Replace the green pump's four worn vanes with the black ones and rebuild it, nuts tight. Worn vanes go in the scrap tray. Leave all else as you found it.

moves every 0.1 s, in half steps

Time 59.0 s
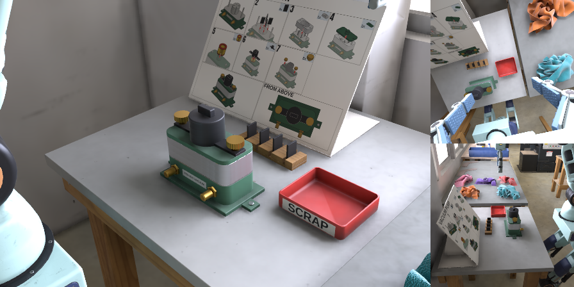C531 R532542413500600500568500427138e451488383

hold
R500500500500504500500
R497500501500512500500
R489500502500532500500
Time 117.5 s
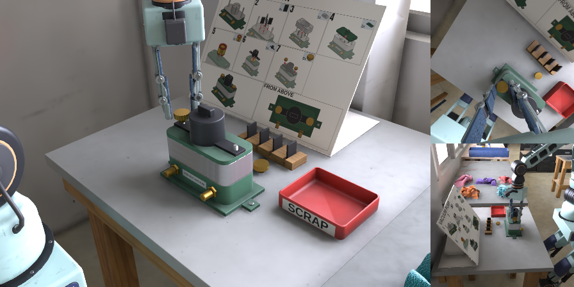C531 R477594443500600499600500503035e430483382

R500500500500616500500
R500500500500618500500
R500500500500616500500
R500500500500616500500
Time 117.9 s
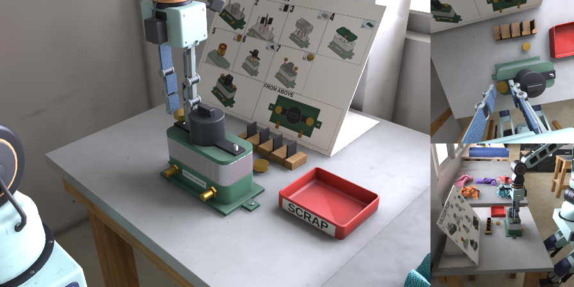C531 R477594443499600500565500424035e429483382

R500500500500616500500e491500506
R499500502500616500500
R499500502500616500500
R501500498500616500500
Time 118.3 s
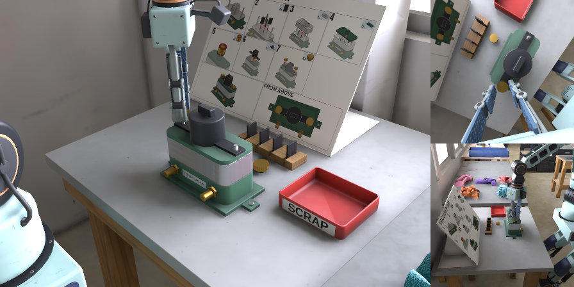C531 R477594443499600500482500402035e428483383

R501500498500616500500
R500500500498616499500
R500500500498618499500
R500500500500618500500
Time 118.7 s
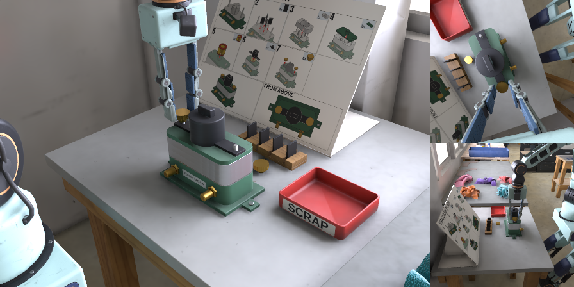C531 R477594443500600500413500451035e427483383

R500500500500618500500
R500500500500612500500
R500500500500590500500
R500500500500558500486
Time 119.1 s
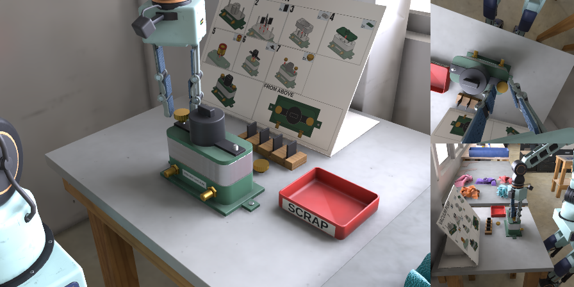C531 R477594443500600500404500529035e427483383

R500500500500510500500
R500500500500464500500
R500500500500422500500
R500500500500396500500
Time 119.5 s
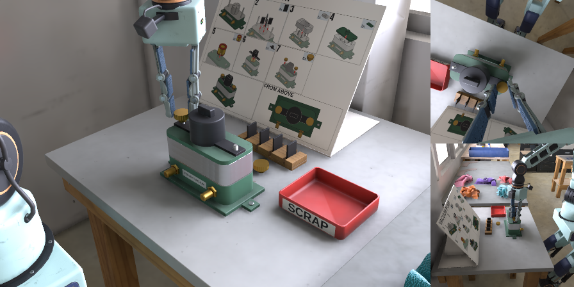C531 R477594443500600500400500509028e427483383

R500500500500384500500
R500500500500382500490
R500500500500382500500
R500500500502384501500
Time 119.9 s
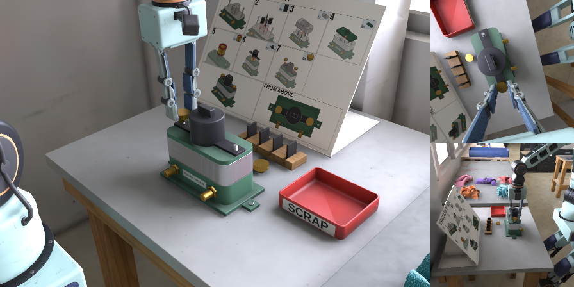C531 R477594443500600500430500429028e428483382

R500500500502382501500
R500500500500384500500
R500500500500384500500
R500502500500382500500
